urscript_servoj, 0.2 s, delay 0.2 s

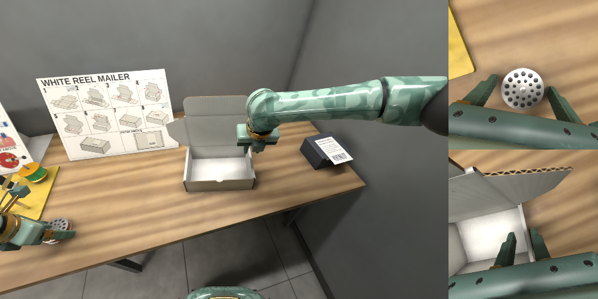R joints 99 24 -108 98 96 -81 99, 526 -89 123, 26 1 -97, 5 -100 0, 28. L joints 87 100 -121 113 81 -41 16, 308 496 16, 26 -7 -96, -26 -97 0, 91. Torso joints 316. Base. Head 0 50. Camera 152 0 568, 64 0 -77, 0 -100 0
servoj([1.7316, 0.4231, -1.8909, 1.7032, 1.6835, -1.4060, 1.7234]) # right
rq_move(191) # right
servoj([1.5116, 1.7409, -2.1157, 1.9698, 1.4176, -0.7145, 0.2782]) # left
rq_move(43) # left
set_torso([0.316])
set_base([0.000, 0.000, 0.0000])
set_head([0.0013, 0.8710])

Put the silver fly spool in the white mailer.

servoj([1.5108, 1.7394, -2.1153, 1.9659, 1.4245, -0.7135, 0.2712]) # left
rq_move(136) # left
set_base([0.000, 0.000, -0.0003])
set_head([0.0043, 0.8704])
